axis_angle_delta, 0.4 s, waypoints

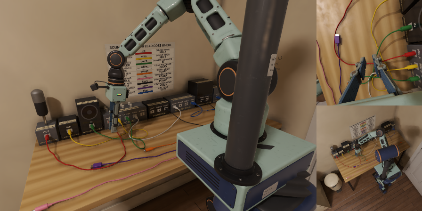R 420 276 90, -1 18 -98, 100 4 0, 23. Base. Camera -256 404 437, 83 -43 -36, -47 -88 -2

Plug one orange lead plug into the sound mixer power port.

position: 0.0 0.0 0.1
base: -6.0 -5.4 0.0
